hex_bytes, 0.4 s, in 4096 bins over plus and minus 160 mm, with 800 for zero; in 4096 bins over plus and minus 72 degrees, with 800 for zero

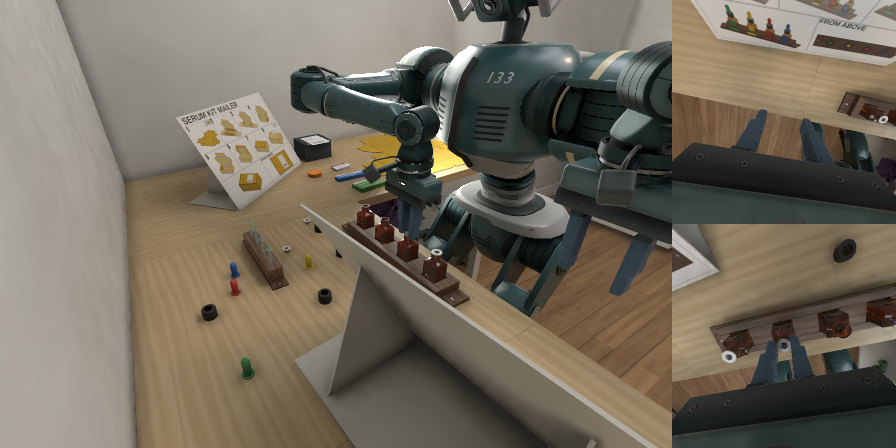R 133 360 601, -1 100 -1, -49 0 87, 19. L 294 260 326, -1 100 -1, -49 0 87, 47. Base. Camera 454, -2 49 87, 100 4 0

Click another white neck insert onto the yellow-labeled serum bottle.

8017F67C4800800800DD680080080080080080091A800800800
